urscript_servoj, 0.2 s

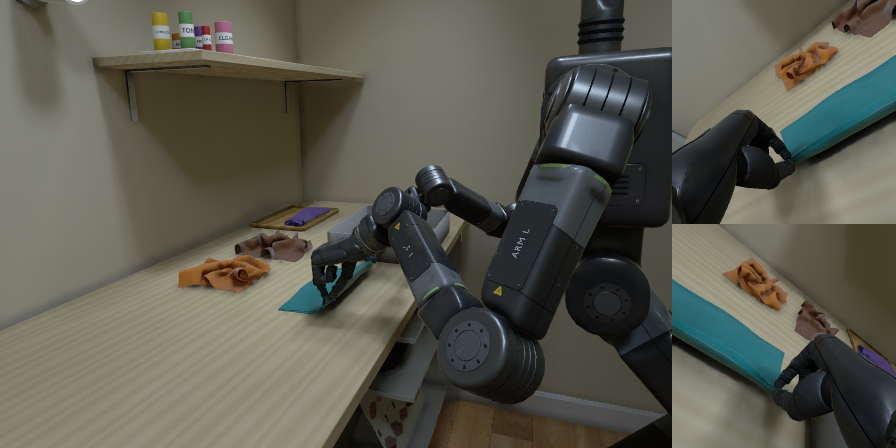R joints 16 25 -37 126 -2 -83 46, 431 -119 843, 20 5 -98, 98 -1 20, 0, tips 14 37 123, 17 51 125, 7 45 63, -10 43 56, -22 42 51. L joints 19 29 -40 126 0 -83 50, 431 124 843, 19 -5 -98, -98 0 -19, 0, tips 16 -42 124, 16 -58 125, 7 -46 63, -10 -43 56, -22 -42 51. Torso joints 295. Base. Camera 84 926 1191, 37 -90 -24, -93 -38 -2
servoj([0.2842, 0.4318, -0.6459, 2.1934, -0.0419, -1.4518, 0.7976]) # right
rq_move(255) # right
set_thumb([0.014, 0.037, 0.123]) # right
set_index([0.017, 0.051, 0.125]) # right
set_middle([0.007, 0.045, 0.063]) # right
set_ring([-0.010, 0.043, 0.056]) # right
set_little([-0.022, 0.042, 0.051]) # right
servoj([0.3293, 0.5061, -0.6973, 2.1991, 0.0074, -1.4402, 0.8696]) # left
rq_move(255) # left
set_thumb([0.016, -0.042, 0.124]) # left
set_index([0.016, -0.058, 0.125]) # left
set_middle([0.007, -0.046, 0.063]) # left
set_ring([-0.010, -0.043, 0.056]) # left
set_little([-0.022, -0.042, 0.051]) # left
set_torso([0.295])
set_base([0.000, 0.000, 0.0000])

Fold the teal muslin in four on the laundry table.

servoj([0.2289, 0.4448, -0.6607, 2.2208, -0.0879, -1.4284, 0.8189]) # right
set_thumb([0.019, 0.063, 0.112]) # right
set_index([0.022, 0.023, 0.111]) # right
set_little([-0.021, 0.042, 0.051]) # right
servoj([0.2754, 0.5204, -0.7102, 2.2277, -0.0430, -1.4204, 0.8943]) # left
rq_move(254) # left
set_thumb([0.018, -0.069, 0.110]) # left
set_index([0.021, -0.033, 0.113]) # left
set_little([-0.021, -0.042, 0.051]) # left
set_base([0.000, 0.000, -0.0001])
